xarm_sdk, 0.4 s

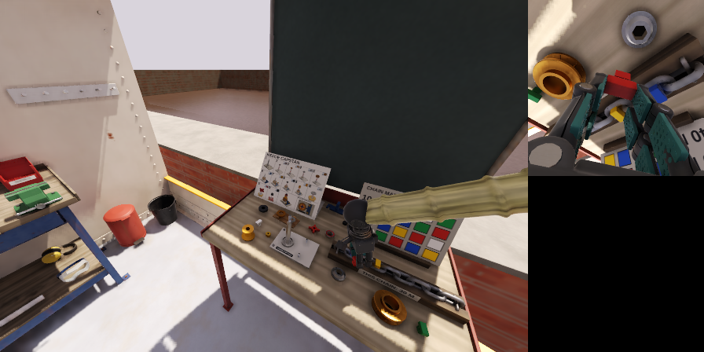R 609 -223 956, 9 -29 -95, 97 24 1, 33. Base. Camera 138 22 1546, 83 21 -52, 25 -97 0
arm.set_servo_cartesian([608.5, -222.5, 956.2, 179.2, 17.7, 103.9])
arm.set_gripper_position(248)
base.move(0.0, 0.0, 0.0)

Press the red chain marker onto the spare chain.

arm.set_servo_cartesian([617.6, -309.0, 951.0, 179.2, 18.3, 86.6])
arm.set_gripper_position(0)
